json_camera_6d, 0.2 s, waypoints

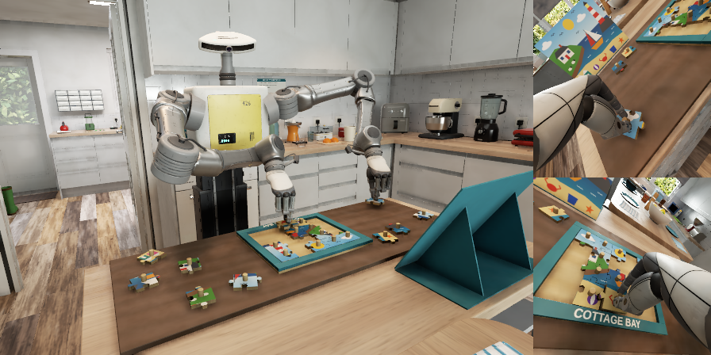R 63 123 977, 5 97 22, 22 20 -95, 0, tips 17 39 135, 17 63 136, 7 47 73, -10 44 65. L 403 68 1172, 2 97 24, -14 -23 96, 1, tips 16 -37 135, 17 -61 136, 7 -47 73, -11 -45 65. Base. Camera 412, -3 -97 -24
{"right": {"position": [0.063, 0.123, 0.977], "rotation": [0.974, -0.098, 0.205, 0.222, 0.205, -0.953], "gripper": 0.000, "thumb": [0.017, 0.039, 0.135], "index": [0.017, 0.063, 0.136], "middle": [0.007, 0.047, 0.073], "ring": [-0.010, 0.044, 0.065]}, "left": {"position": [0.403, 0.068, 1.172], "rotation": [-0.990, 0.057, -0.133, -0.142, -0.232, 0.962], "gripper": 0.001, "thumb": [0.016, -0.037, 0.135], "index": [0.017, -0.061, 0.136], "middle": [0.007, -0.047, 0.073], "ring": [-0.011, -0.045, 0.065]}, "base": [0.000, 0.000, 0.000]}

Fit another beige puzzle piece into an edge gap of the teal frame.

{"right": {"position": [0.063, 0.126, 0.977], "rotation": [0.976, -0.086, 0.200, 0.213, 0.198, -0.957], "gripper": 0.000, "thumb": [0.018, 0.045, 0.133], "index": [0.017, 0.057, 0.134], "middle": [0.007, 0.047, 0.073], "ring": [-0.010, 0.044, 0.065]}, "left": {"position": [0.403, 0.069, 1.172], "rotation": [-0.989, 0.059, -0.137, -0.147, -0.230, 0.962], "gripper": 0.000, "thumb": [0.017, -0.042, 0.133], "index": [0.018, -0.054, 0.134], "middle": [0.007, -0.047, 0.074], "ring": [-0.011, -0.045, 0.064]}, "base": [0.000, 0.000, 0.000]}
